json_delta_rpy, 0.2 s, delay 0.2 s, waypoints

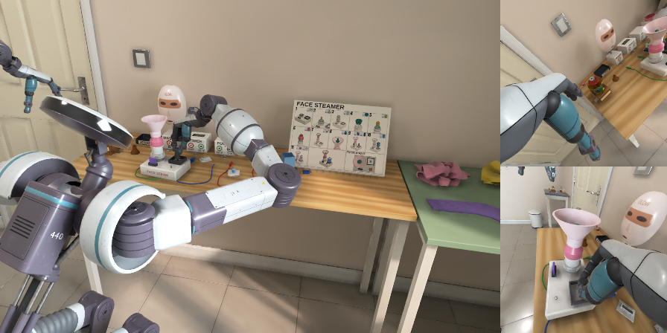R 678 82 106, -34 15 -93, 33 94 3, 7, tips 22 38 153, 24 75 155, 9 56 79. L 447 556 275, 0 0 -100, -100 0 0, 119, tips 21 14 152, 30 -130 154, 6 -130 154. Base. Camera -417 -834 722, 79 41 -44, 47 -88 3

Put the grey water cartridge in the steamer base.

{"right": {"position": {"x": -0.1, "y": 0.3, "z": -10.2}, "rotation": {"roll": -0.5, "pitch": 0.5, "yaw": 0.0}, "grip": 0.00, "thumb": {"thumb_x": 1.3, "thumb_y": 10.4, "thumb_z": -2.7}, "index": {"index_x": 1.7, "index_y": -9.7, "index_z": -2.7}, "middle": {"middle_x": 0.0, "middle_y": -0.8, "middle_z": 0.6}}, "left": {"position": {"x": 0.0, "y": 0.2, "z": -0.2}}, "base": {"forward": -0.1, "left": -0.1, "turn_left": 0.0}}
